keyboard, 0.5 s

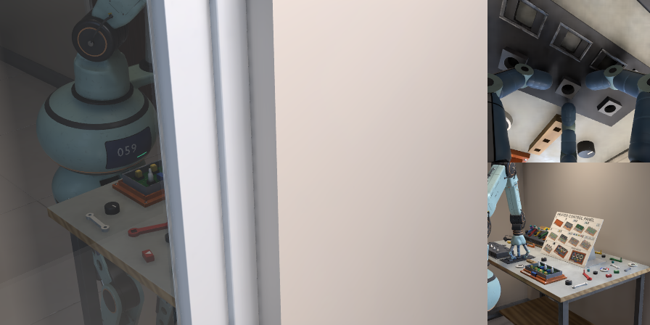R 47 893 1941, 0 100 0, 68 0 -73, 40, tips 0 -28 133, 24 14 132, -24 14 132. Base. Camera 905, -2 44 90, 100 4 0

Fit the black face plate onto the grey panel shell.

> f5 s1 x11 thumb 0 5 0 index -4 -3 0 middle 5 -2 0
